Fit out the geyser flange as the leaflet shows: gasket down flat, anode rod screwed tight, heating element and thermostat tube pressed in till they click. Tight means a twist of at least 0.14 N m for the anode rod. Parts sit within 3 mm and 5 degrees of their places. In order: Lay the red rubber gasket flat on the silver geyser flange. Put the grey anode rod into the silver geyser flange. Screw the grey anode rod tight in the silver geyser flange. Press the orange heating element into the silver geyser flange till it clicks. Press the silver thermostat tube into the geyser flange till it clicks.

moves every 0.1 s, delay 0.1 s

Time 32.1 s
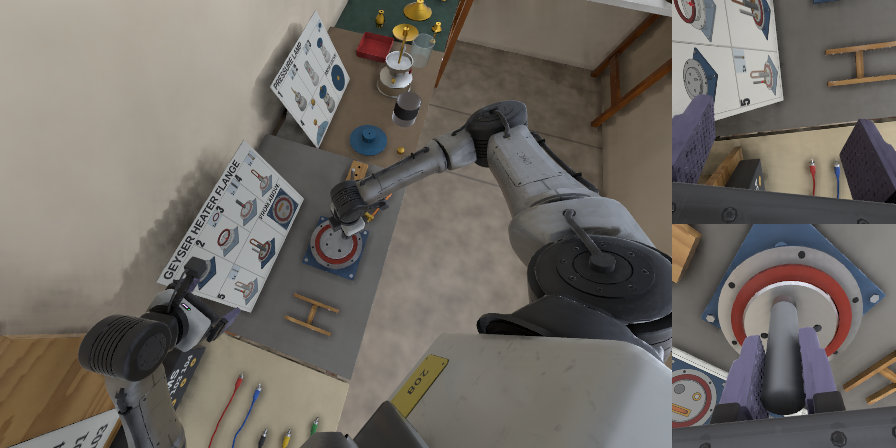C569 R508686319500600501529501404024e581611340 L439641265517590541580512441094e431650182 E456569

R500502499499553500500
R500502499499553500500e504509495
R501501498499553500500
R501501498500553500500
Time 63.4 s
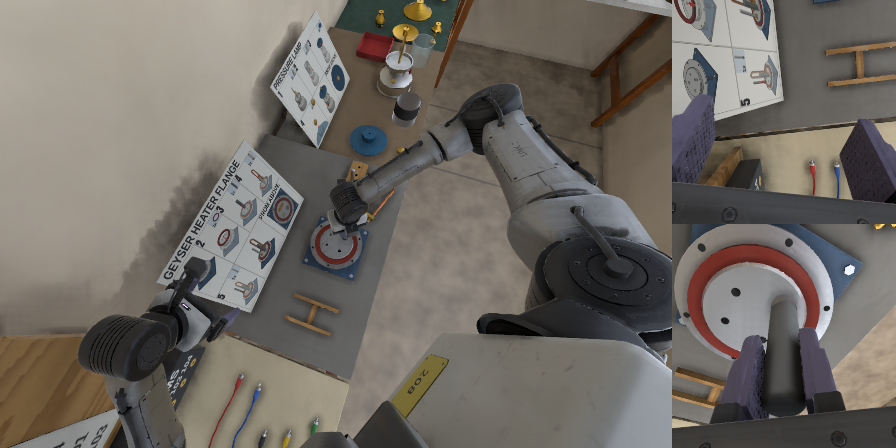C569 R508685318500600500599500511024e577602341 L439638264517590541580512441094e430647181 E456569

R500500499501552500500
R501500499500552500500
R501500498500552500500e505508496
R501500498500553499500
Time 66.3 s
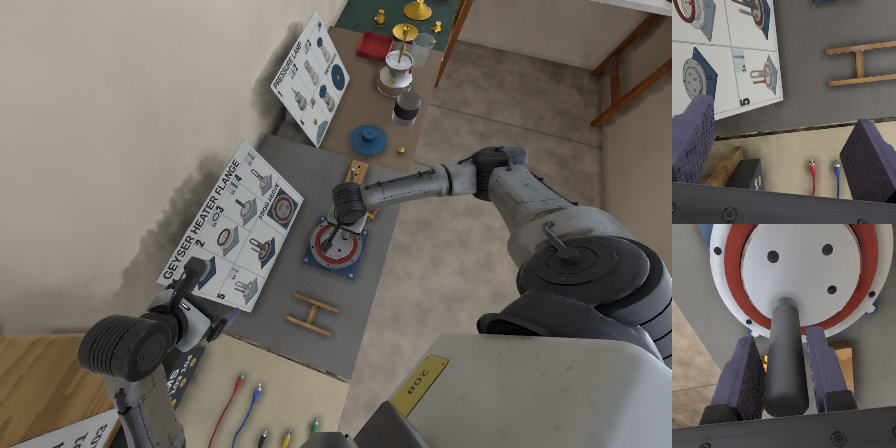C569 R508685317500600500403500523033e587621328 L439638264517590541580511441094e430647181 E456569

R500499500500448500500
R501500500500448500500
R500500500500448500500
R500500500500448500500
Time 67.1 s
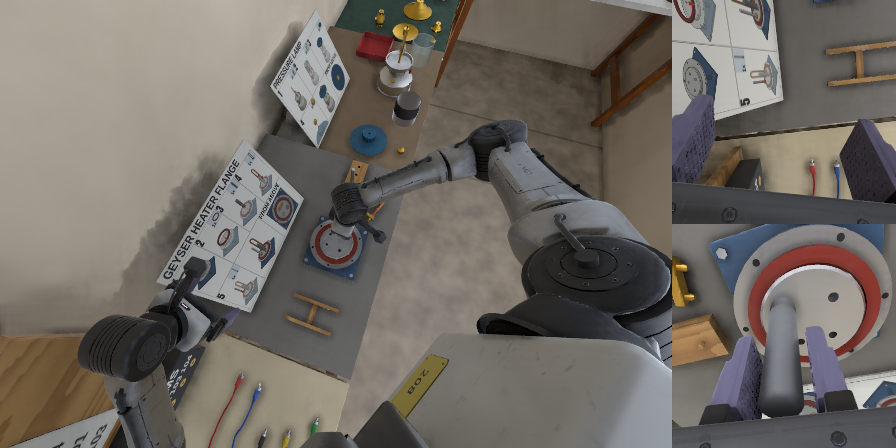C569 R508685317500600500476500403033e583611335 L439638264517590541580511441094e430647181 E456569

R500500500500448500500
R500500500500448500500
R500500500500448499500
R500500500500448499500e492488507
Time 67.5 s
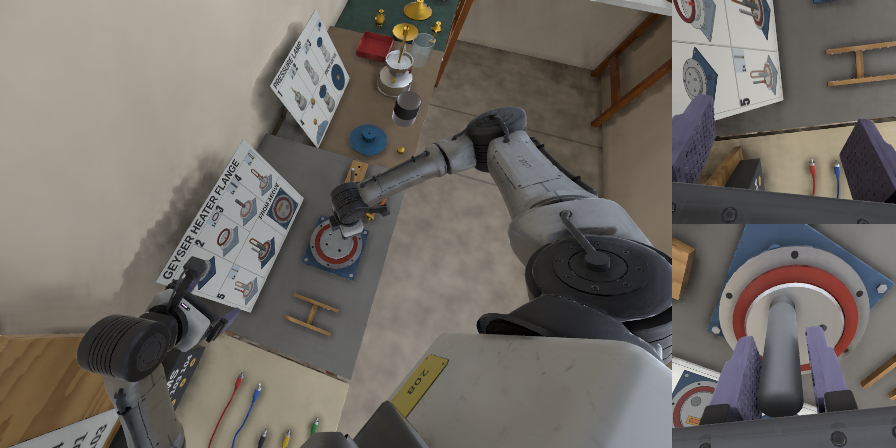C569 R508685317500600500551500414033e581608338 L439638264517590541580512441094e430647181 E456569

R500500500500448500500
R500499500500448500500
R500500500500448500500
R499500500499449500500
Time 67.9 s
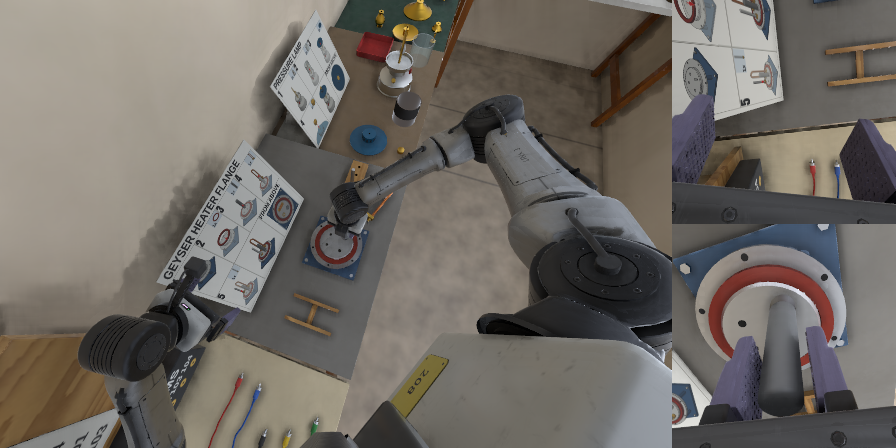C569 R508685317500600501597500475033e578603340 L439638264517590541580512441094e430647181 E456569

R500500500500448500500
R500500500500448500500e492488506
R500500500500448500500
R500499500500448500500
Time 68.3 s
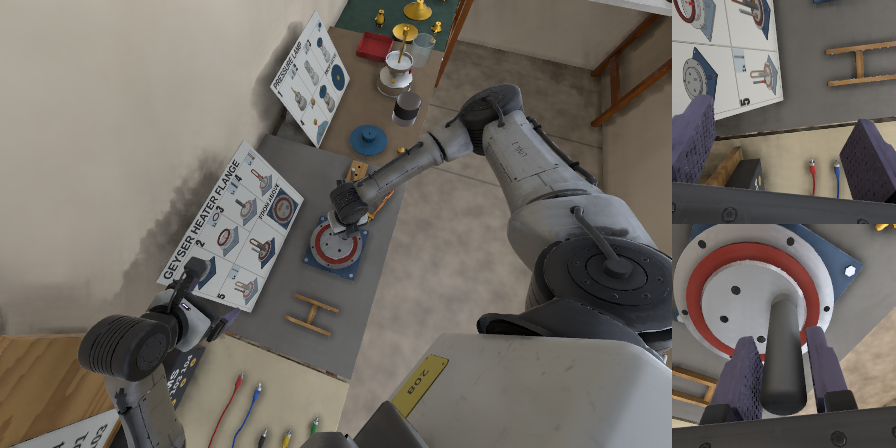C569 R508685317500600500586500550033e575599343 L439638264517590541580511441094e430647181 E456569

R500500500500448500500
R500500500500448500500
R500500500500448500500
R500499500500448500500
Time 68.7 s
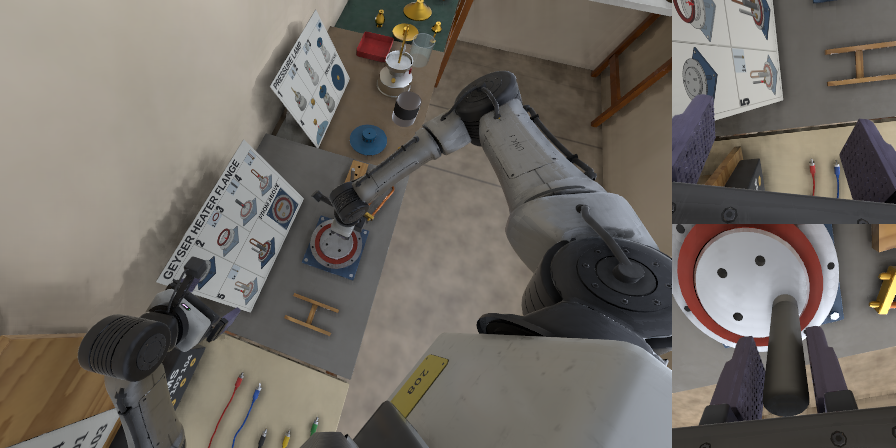C569 R508685317500600500526500597033e571595344 L439638264517590541580512441094e430647181 E456569

R500500500500452500500e487486505
R500500500500469500500
hold
hold
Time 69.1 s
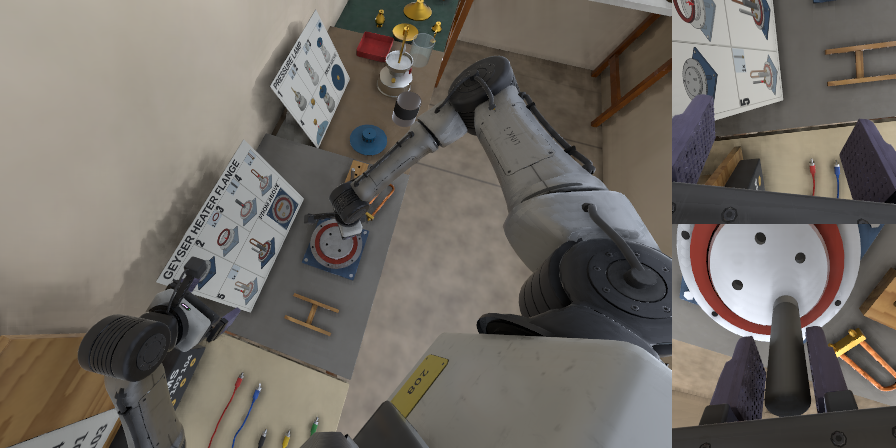C569 R508685317499600500470500595033e568590346 L439638264517590541580512441094e430647181 E456569

R500500500500501500467
hold
R500500500
hold
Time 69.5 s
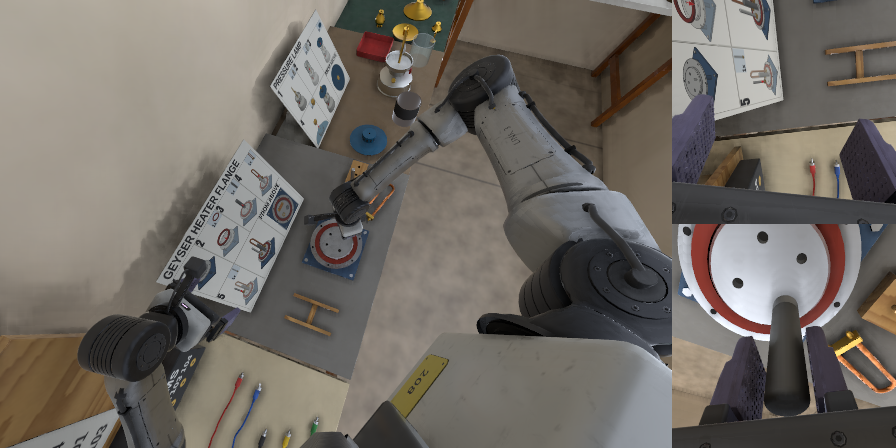C569 R508685317499600500471500596033e568591346 L439638264517590541580512441094e430647181 E456569

hold
hold
R501500498500503499500
R501500498500521500500
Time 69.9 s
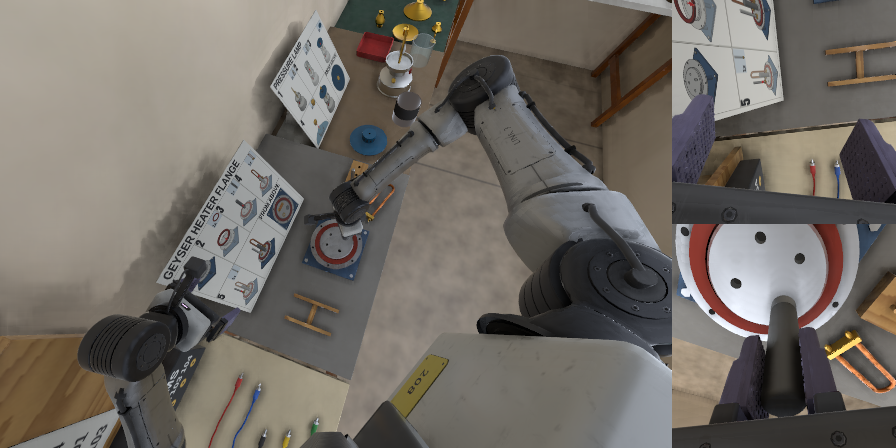C569 R508685318499600500471500596024e568591346 L439638264517590541580512441094e430647181 E456569

R501500498500541500500
R501500498500550500500
R500500498500552500500
R500500498500552500500
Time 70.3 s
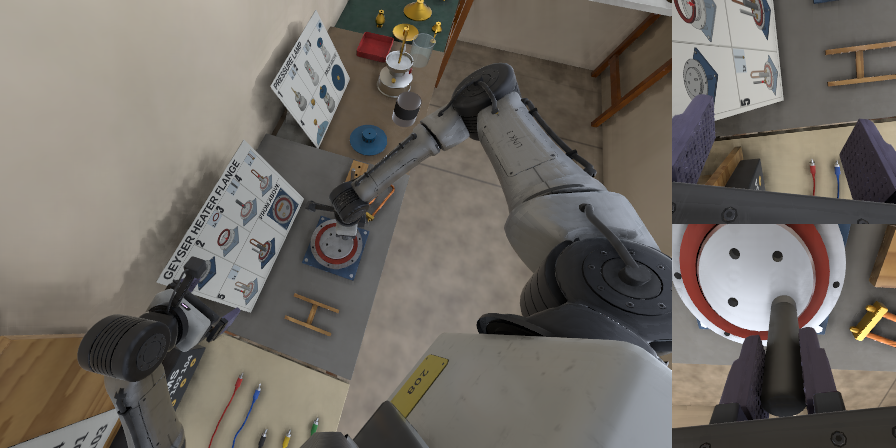C569 R508685318500600500529500596024e572595344 L439638264517590541580512441094e430647181 E456569

R501500498500553500500
R501500498500553500500
R500500498500552500500
R500500498500553500500
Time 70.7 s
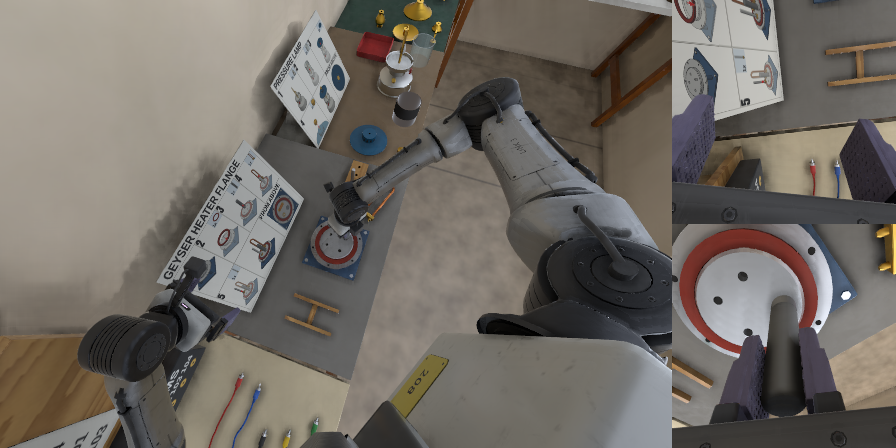C569 R508685318500600500587500549024e576600342 L439638264517590541580512441094e430647181 E456569

R500500498500554500500
R500500499500554500500e506508496
R500500500500554500500
R501500501500554500500
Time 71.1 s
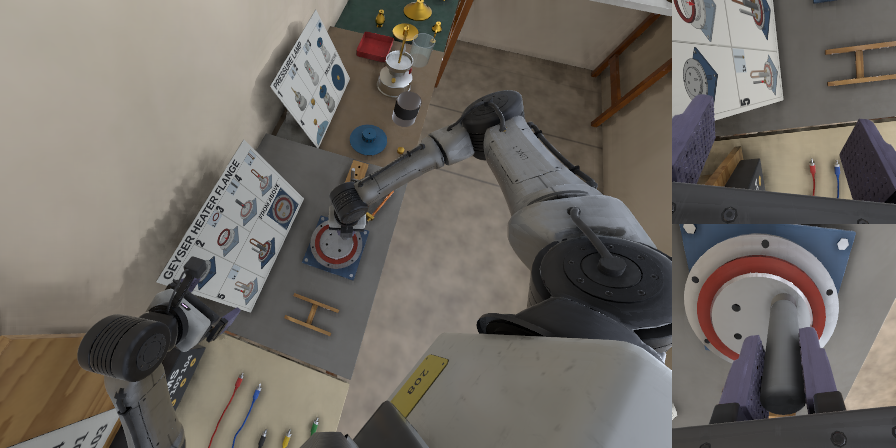C569 R508685317500600500597500475024e578604340 L439638264517590541580511441094e430647181 E456569

R501500500500551500500
R502500501500535500500
R502500500500517500500
hold
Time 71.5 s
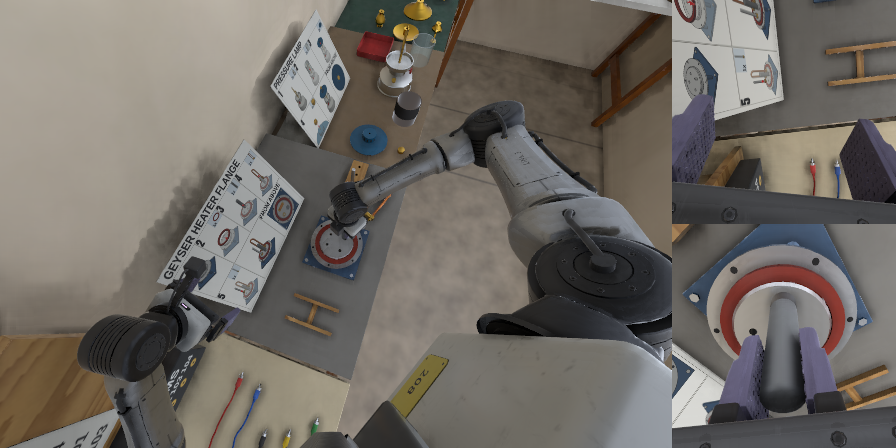C569 R507685317500600500566500425024e580607338 L439638264517590541580512441094e430647181 E456569

hold
hold
R501500500500500500500
hold
hold
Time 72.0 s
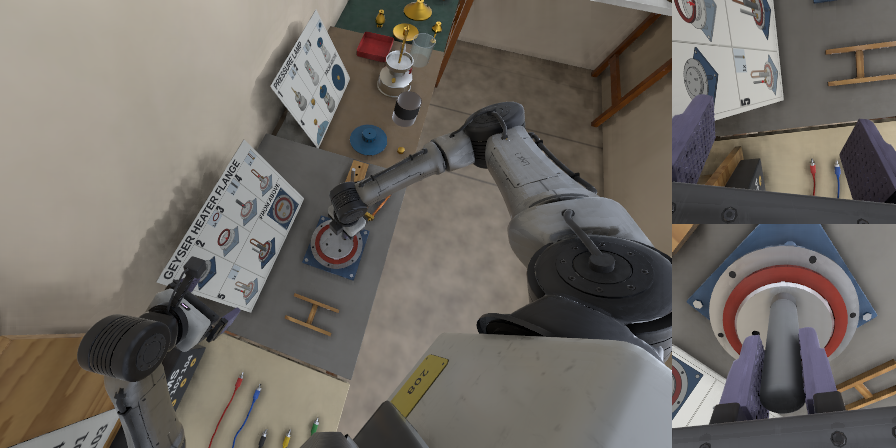C569 R507685317500600500565500424024e580607338 L439638264517590541580512441094e430647181 E456569

hold
R500500500
hold
hold
hold
R500500500500500500515
R500500500500500500514
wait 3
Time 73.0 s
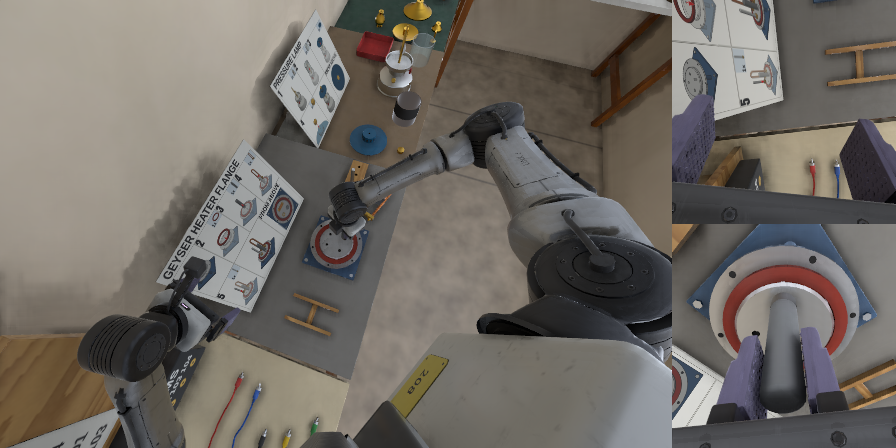C569 R507685317500600500565500424035e580607338 L439638264517590541580511441094e430647181 E456569

hold
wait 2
R503496501
R506492504499501501500
R513491513497500502500
